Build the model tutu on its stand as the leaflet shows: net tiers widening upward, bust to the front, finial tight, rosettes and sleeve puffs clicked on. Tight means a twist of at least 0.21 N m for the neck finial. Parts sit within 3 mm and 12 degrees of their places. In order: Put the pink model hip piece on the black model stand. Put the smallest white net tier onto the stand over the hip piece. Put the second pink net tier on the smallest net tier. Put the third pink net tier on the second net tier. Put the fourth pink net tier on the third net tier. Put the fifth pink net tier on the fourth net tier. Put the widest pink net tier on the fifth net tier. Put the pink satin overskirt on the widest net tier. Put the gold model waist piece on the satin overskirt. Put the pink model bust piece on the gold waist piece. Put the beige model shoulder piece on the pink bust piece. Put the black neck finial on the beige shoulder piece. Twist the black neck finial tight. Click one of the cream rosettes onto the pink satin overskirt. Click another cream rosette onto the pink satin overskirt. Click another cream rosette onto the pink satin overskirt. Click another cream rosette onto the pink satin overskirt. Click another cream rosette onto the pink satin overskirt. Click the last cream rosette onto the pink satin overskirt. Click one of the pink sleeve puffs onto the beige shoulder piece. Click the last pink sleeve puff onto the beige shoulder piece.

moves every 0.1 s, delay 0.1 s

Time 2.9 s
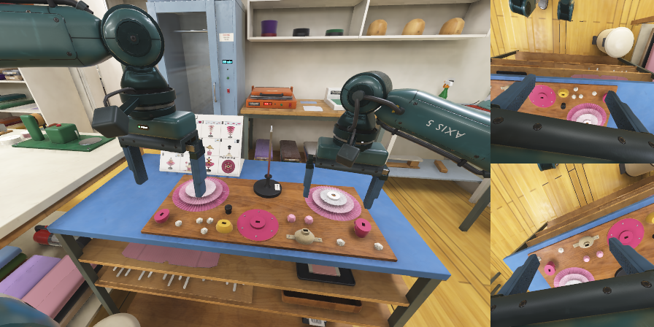C528 R548565332500600501405500530110e599531280 L467549318499600500405499530110e399497288

hold
B504499501
B514497504
B527494507
B540492510
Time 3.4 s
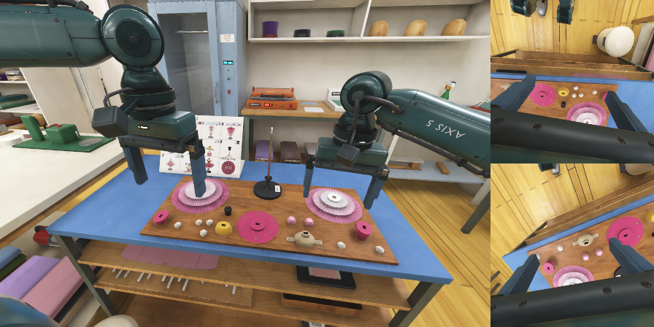C528 R548565332500600501405500530110e599531280 L467549319500600500405500530110e400497289

B550490512
B556488514
B558488515
B558488514
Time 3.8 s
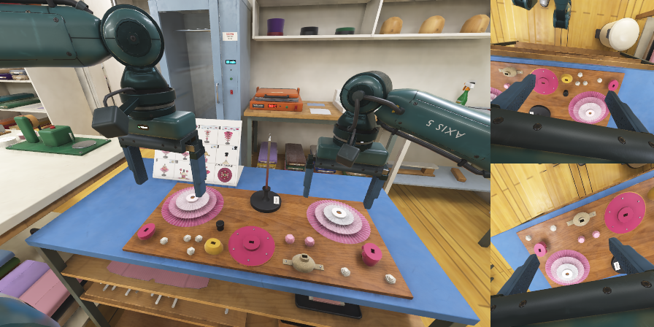C528 R548565332500600501405500530110e599531280 L467549318500600500405499530110e399497288

B552489513
B545491511
B534493509
B522495506
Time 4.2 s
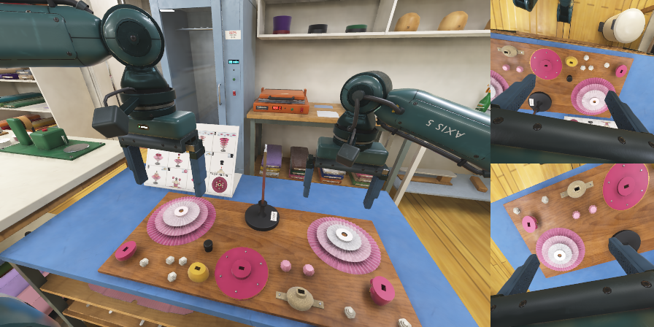C529 R548565332500600500405500530110e599531279 L467549318499600500405499530110e399497288

hold
hold
hold
hold
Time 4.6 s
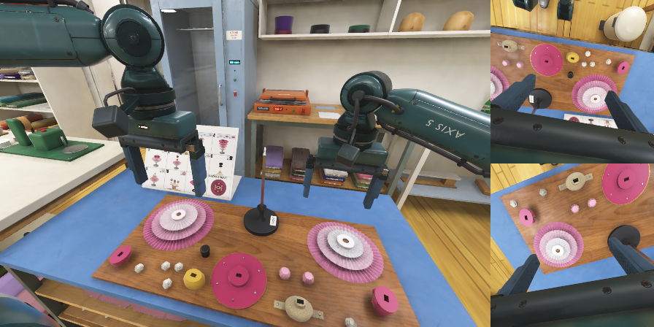C528 R548565332500600501405500530110e599531280 L467549319500600500405499530110e399497289

hold
hold
hold
hold
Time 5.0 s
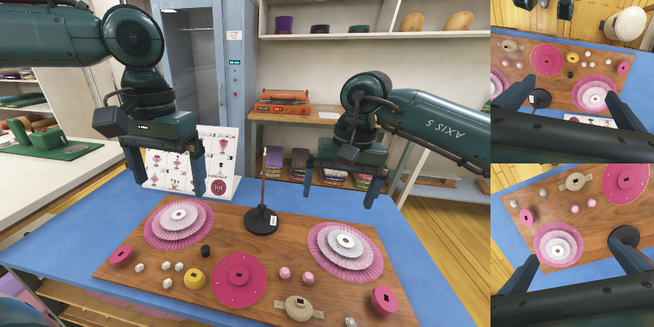C528 R548565332500600501405500530110e599531280 L467549318499600500405499530110e399497288

L500500502
L500501505502500499500
L499502510504501497500
L498502516507501496500e494502495
